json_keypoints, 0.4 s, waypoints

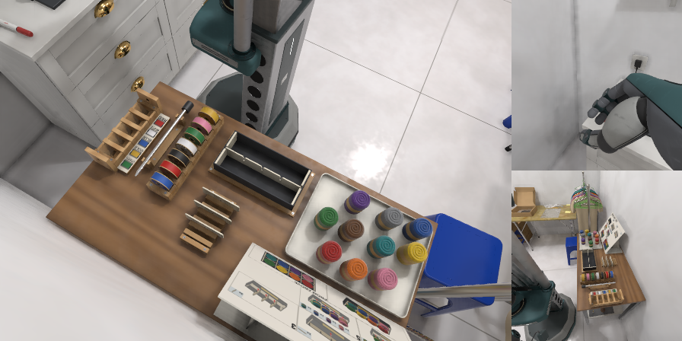R 352 415 1017, -7 64 -77, 97 23 11, 20, tips 16 29 124, 21 64 125, 4 64 125. Base. Camera -440 800 1632, 15 -36 -92, -85 -53 7
{"arm": {"points": [360.3, 337.8, 1108.8, 332.9, 409.9, 1014.8, 371.6, 419.1, 1019.0], "thumb": [15.5, 29.2, 124.1], "index": [21.2, 64.0, 125.0], "middle": [4.2, 64.4, 125.4]}, "base": [0.0, 0.0, 0.000]}

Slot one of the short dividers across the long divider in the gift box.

{"arm": {"points": [359.6, 337.6, 1109.1, 332.4, 409.7, 1014.9, 371.4, 418.9, 1019.3], "thumb": [15.6, 28.9, 124.1], "index": [21.5, 63.6, 125.0], "middle": [4.3, 64.0, 125.4]}, "base": [10.2, 0.1, 0.032]}
